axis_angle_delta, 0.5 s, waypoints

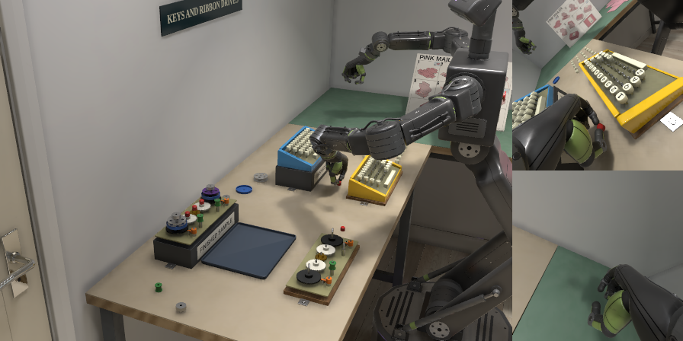R 523 -459 998, 0 0 -100, 94 -33 0, 9, tips 17 30 106, 18 65 108, 6 43 74, -10 40 66, -22 39 59. L 390 213 848, -1 0 -100, 15 99 -1, 2, tips 18 -34 107, 19 -57 108, 6 -44 66, -10 -42 59, -21 -41 54. Base. Camera -46 1935 1687, 36 -84 -41, -92 -39 0

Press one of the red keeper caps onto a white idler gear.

right position: 0.0 0.0 0.0; gripper: 0.9; thumb: 0.0 0.0 0.0; index: 0.0 0.0 0.0; middle: 0.0 0.0 0.0; ring: 0.0 0.1 -0.1; little: 0.1 0.0 0.0
left position: -1.8 9.4 4.7; rotation: 0.00 -0.01 1.00 9.2; gripper: 0.0; thumb: -0.1 -0.2 -0.1; index: 0.1 0.4 -0.2; middle: 0.0 0.0 0.1; ring: 0.0 0.0 0.0; little: 0.0 0.1 0.1
base: 0.0 0.0 0.0
